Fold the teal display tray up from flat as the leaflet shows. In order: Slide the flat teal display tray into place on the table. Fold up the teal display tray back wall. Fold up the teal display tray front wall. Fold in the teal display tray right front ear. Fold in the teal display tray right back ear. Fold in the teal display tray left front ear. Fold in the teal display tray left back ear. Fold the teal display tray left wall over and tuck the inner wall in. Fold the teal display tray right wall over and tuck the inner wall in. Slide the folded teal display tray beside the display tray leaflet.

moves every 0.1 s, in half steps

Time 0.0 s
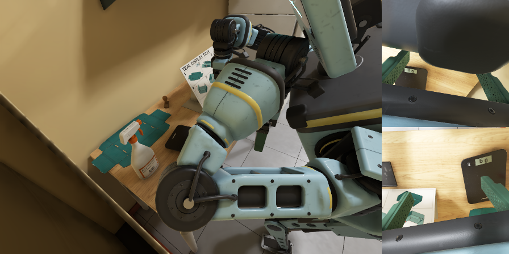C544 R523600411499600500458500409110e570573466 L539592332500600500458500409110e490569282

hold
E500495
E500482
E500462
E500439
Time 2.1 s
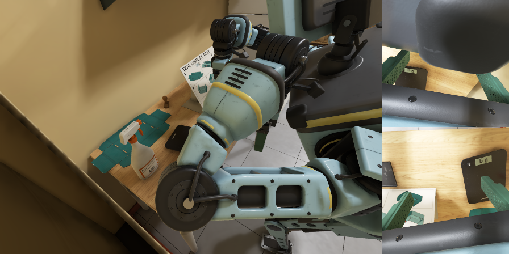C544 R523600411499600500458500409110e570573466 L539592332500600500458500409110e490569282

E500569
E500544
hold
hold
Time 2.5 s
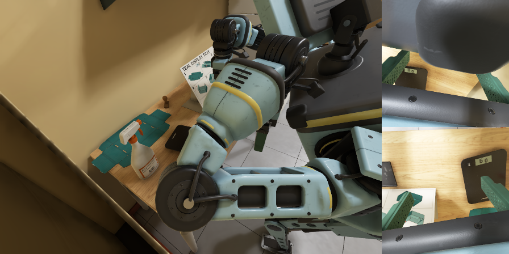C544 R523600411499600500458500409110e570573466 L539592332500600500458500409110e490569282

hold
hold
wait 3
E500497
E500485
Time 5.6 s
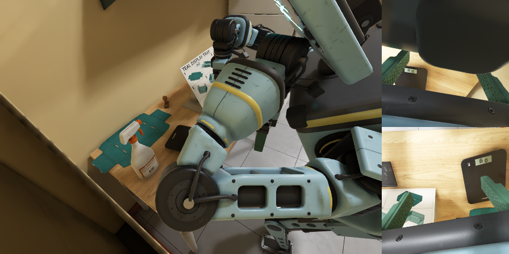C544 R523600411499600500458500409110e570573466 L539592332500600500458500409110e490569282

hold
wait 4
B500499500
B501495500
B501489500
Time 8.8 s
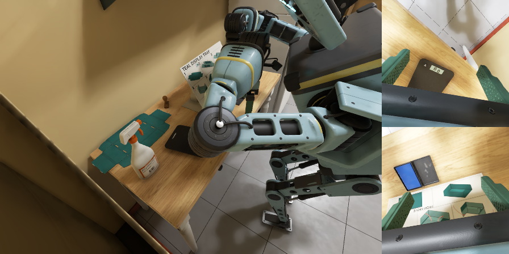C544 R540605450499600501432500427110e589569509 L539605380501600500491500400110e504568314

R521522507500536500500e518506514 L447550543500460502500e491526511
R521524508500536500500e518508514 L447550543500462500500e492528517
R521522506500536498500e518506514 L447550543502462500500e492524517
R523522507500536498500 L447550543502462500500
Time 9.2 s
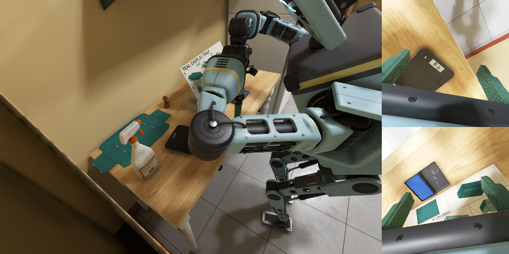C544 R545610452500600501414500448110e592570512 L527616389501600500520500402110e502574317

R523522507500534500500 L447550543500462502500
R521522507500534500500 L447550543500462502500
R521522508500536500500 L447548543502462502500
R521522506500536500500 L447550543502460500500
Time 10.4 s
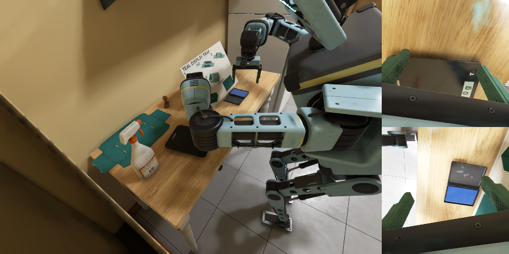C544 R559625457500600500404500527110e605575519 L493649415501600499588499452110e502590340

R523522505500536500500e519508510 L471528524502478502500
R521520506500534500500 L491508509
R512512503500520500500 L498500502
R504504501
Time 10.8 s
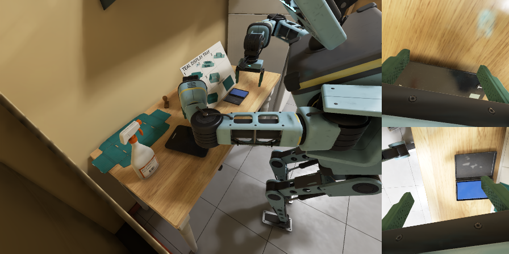C544 R563629458500600500412499548110e609577521 L489653418500600500592500461110e503592343

hold
R500500500
L500504500
L498530500
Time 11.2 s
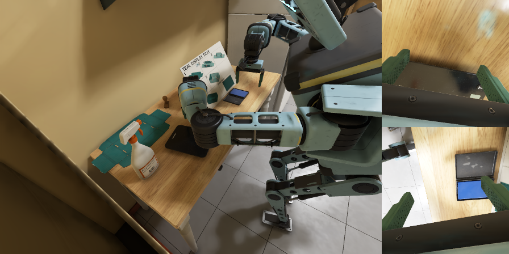C544 R564629458500600500412500548110e609577521 L489654418500600500592500460110e502593343

L494556501
L494550497
L493528491
L492510483
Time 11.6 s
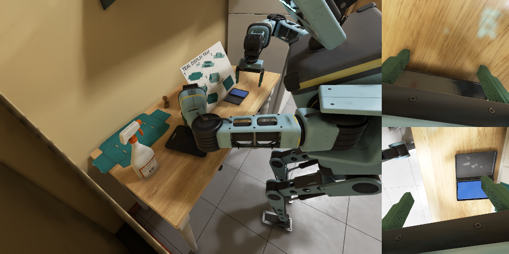C544 R563629458500600500412500548110e609577521 L488663417500600500592500460110e503597343

L491502477
L493500475500498500500
L497500472500496500500
L493502457500494500500
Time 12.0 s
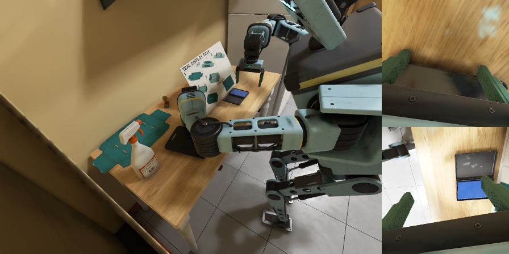C544 R564629458500600500412500548110e609577521 L486663412500600501592501462110e502597338

L491502441498494500500
L489502431498494498500
L487502431498494498500
L488502433e501490441
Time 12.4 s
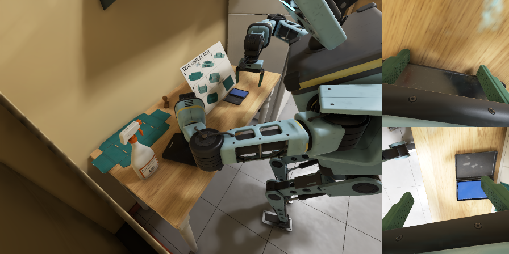C544 R564629458500600500412500548110e609577521 L484663398500600501594500465110e502597326

L488502433498496500500
L488502433
L488502433498502500500
L488502433498504500500
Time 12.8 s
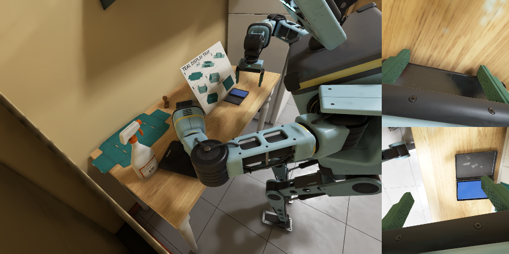C544 R564629458500600500412500548110e609577521 L482663385500600500594500465110e503596313

L486502431498506500500
L484502431500508500500
L484502431498510500500
L482502432498512500500
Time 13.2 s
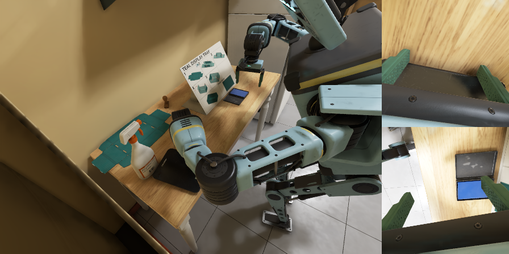C544 R564629458500600500412500548110e609577521 L479663371500600500591500459110e506595302

L480500432498514502500
L478502432498516502500
L476502432500516500500
L474502435500514500500
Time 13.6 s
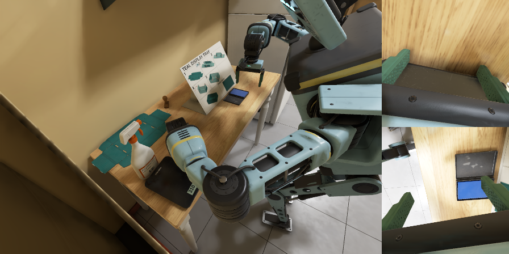C544 R564629458500600500412500548110e609577521 L475663358500600501586500450110e510594292

L472500439498514502500e518488464
L478500448498512500500
L481500464500508500500
L490498481
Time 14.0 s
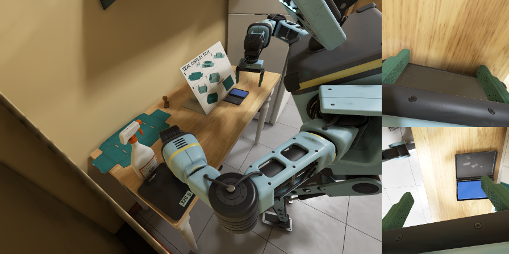C544 R564629458500600500412500548110e609577521 L471663349500600501582500443110e512593286

L495494495500500500500
L509476525507496495500
L523456554515490490500
L538450564521484489500
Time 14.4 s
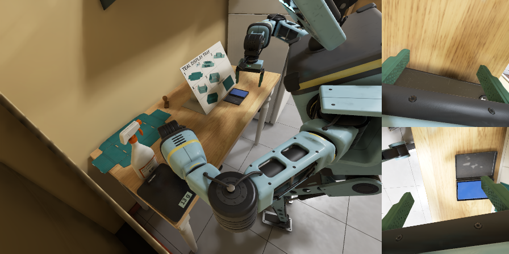C544 R563629458500600500412500548110e609577521 L473658353504600506584500446110e512592286

L546456563523480489500
L549460558523480489500
L551458558523480489500
L549458558525480489500e505490491
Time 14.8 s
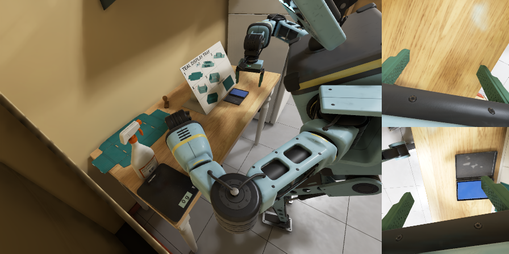C544 R563629458500600500412500548110e609577521 L485647368509596526592501462110e513592285

L549458558525480489500
L549458558523480489500
L547462553521482489500
L530476533513490494500
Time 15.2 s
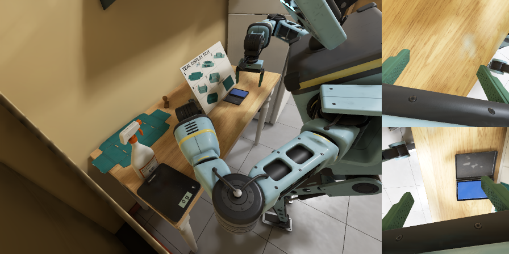C544 R564629458500600500412500548110e609577521 L494639379511590541597500475110e513590284

L509492511506496497500
hold
hold
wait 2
L500500502
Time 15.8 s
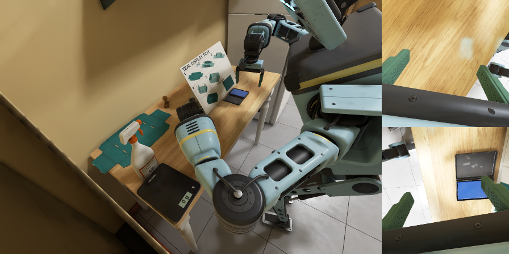C544 R564629458500600500412500548110e609577521 L495638381511589544597500476110e513590284

L501498506504498498500
L502494516507496493500
L503488526511492489500
L505482538514486484500e493496511
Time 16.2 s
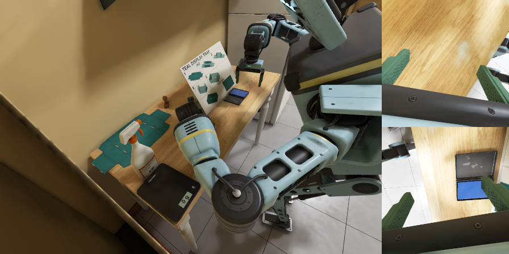C544 R564629458500600500412500548110e609577521 L495637384514586549598496479110e513591285

L504476548520482479500e493496511
L503470558525480473500e490500517
L498462567528476466500e490504517
L491452572530470462500e489504522
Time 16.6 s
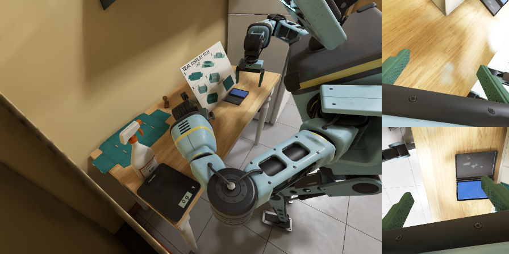C544 R564629458500600500412500548110e609577521 L496631396521573565597479493110e511591289

L485444576531466456500e487504526
L475438578534462451500e486504530
L461430579536458447500e487502528
L447426575537454441500e486506534
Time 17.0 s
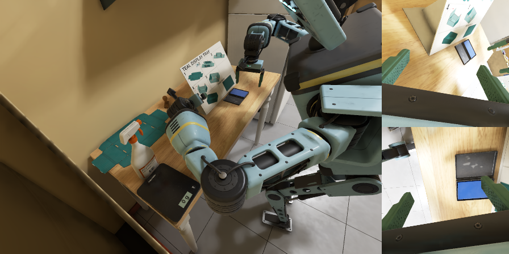C544 R564629458500600500412500548110e609577521 L490618414521546586583445510110e508591295

L432426569536452435500e486506536
L417430561536448431500e486508538
L402436552537446427500e487508540
L390448542537444425500e489508540
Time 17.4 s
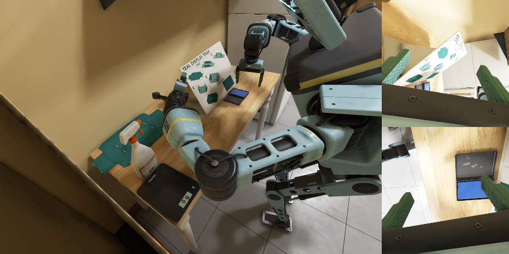C544 R563629458500600500412500548110e609577521 L476604426504519598546412515110e505592303

L381464529535442421500e489508542
L377482515535442421500e491508541
L375502503535442421500e491506543
L380522490532442419500e493504541
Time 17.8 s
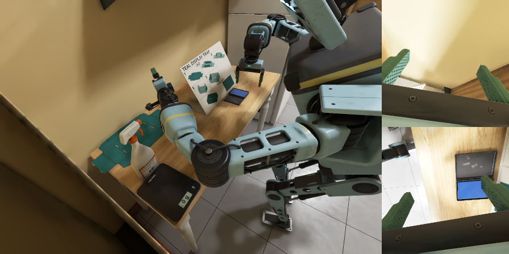C544 R563629458500600500412500548110e609577521 L447598432461502592478403492110e503594313

L391540483529442420500e495506541
L404556475527442422500e495506543
L422570469525442424500
L440580467522444429500
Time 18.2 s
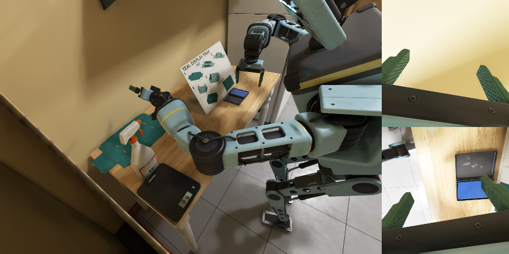C544 R564629458500600500412500548110e609577521 L425609427430517569440434455110e502595322

L460584467518446431500
L478586466514448436500e499502540
L494584468513452440500e500498534
L505580473509456444500e502498534
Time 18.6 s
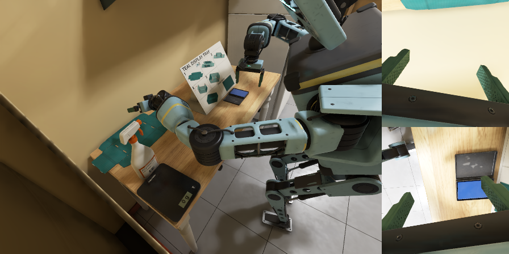C544 R563629458500600500412500548110e609577521 L420627420423547544440472425110e502596330

L515572476506460451500e502500532
L524562481505466457500e501500526
L526554483503470461500e503502522
L524544485502474468500e502502520
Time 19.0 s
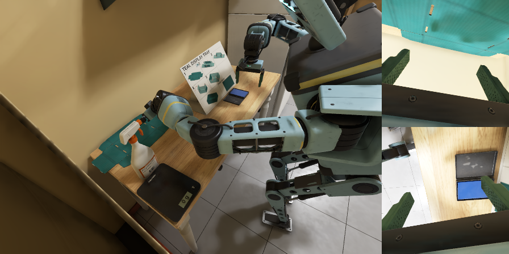C544 R564629458500600500412500548110e609577521 L424642415433570526457493410110e502596336

L525534489501480474500e502500516
L521526491500484480500e502502514
L513516494500488486500e501500510
L508510499
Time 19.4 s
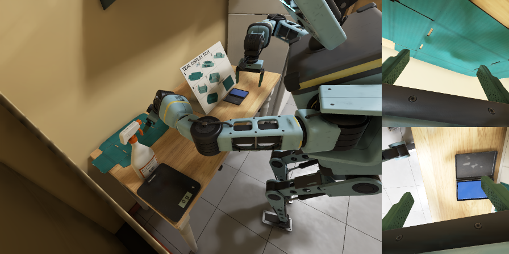C544 R564629458500600500412500548110e609577521 L428648413442579519469500405110e502597339

hold
hold
L496506499
L473534497500500498500
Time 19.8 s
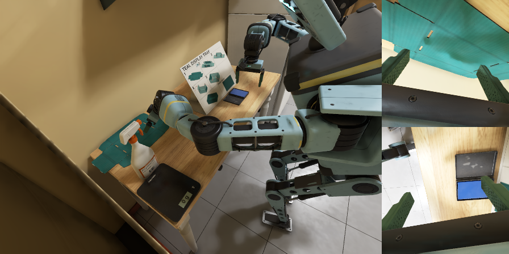C544 R564629458500600500412500548110e609577521 L429648413442580519469500405110e502597339

L451564498
L462566499
L486550500
L498534498
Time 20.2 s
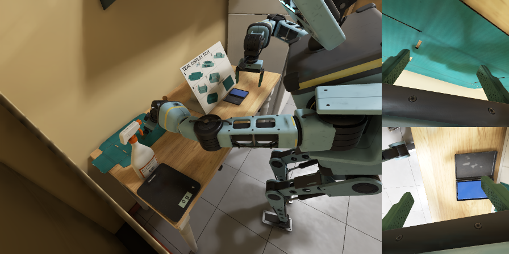C544 R563629458500600500412500548110e609577521 L422661413443580518469500405110e505603348

L500528498
L498516500
L500512502
hold
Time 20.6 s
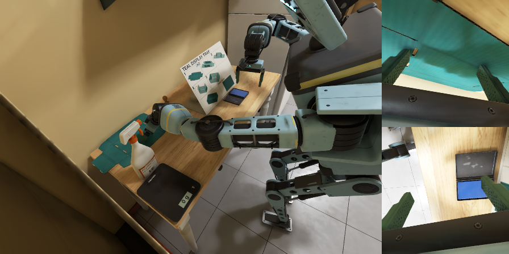C544 R564629458500600500412499548110e609577521 L422663412443580518469499405110e506605349

hold
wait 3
R496500500
hold
hold
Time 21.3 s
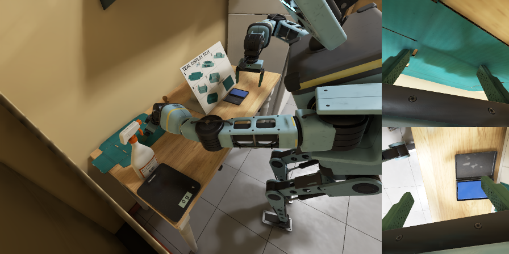C544 R563629458500600500412500548110e608577521 L422663412442580517470499405110e506605349

hold
L507508495500504496500
L518506486497510492500
L527508477497516490500
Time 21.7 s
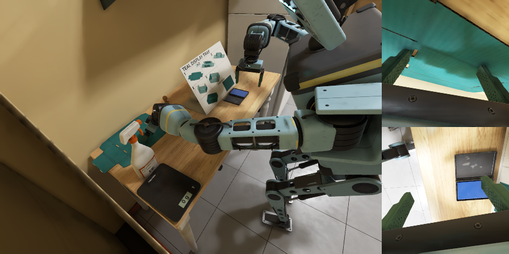C544 R563629458500600500412500548110e608577521 L424663411445582519465498406110e505604346

L533508472497520488500e489494445
L540508467494524485500
L546508464492528483500
L548508466490530485500
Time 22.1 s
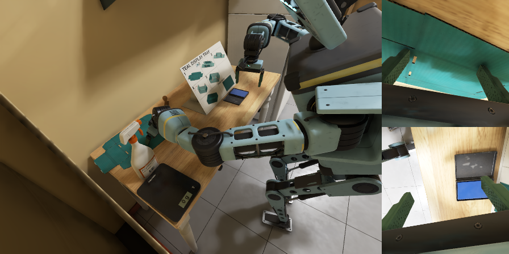C544 R563629458500600500412500548110e609577521 L432664404457587524448499414110e503603333

R500500500 L547508472490528485500
L544508481490526487500
L543508489491524489500
L542508497491522489500
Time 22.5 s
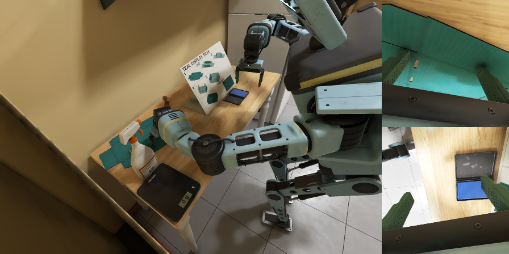C544 R563629458500600500412500548110e609577521 L441664401469592525433498425110e503603325

L538508501493518491500
L526506501495512495500
hold
hold
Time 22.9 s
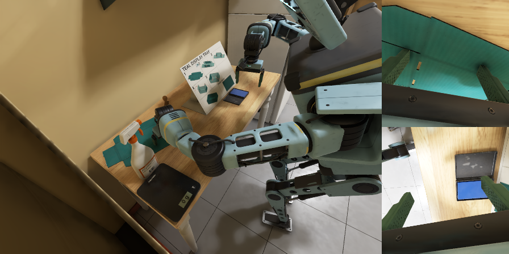C544 R563629458500600500412500548110e609577521 L445664401474593525429499430110e503602324

hold
L521506493496512497500
L541508489493524493500e500492480
L549508488491530493500
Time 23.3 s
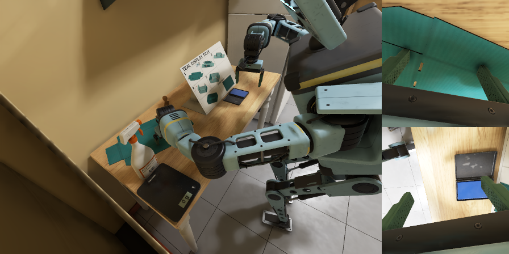C544 R563629458500600500412500548110e609577521 L451664399479595525421499438110e503602322

L553508491491530495500
L553508489494532497500
L554508483494532497500
L553510473491532495500
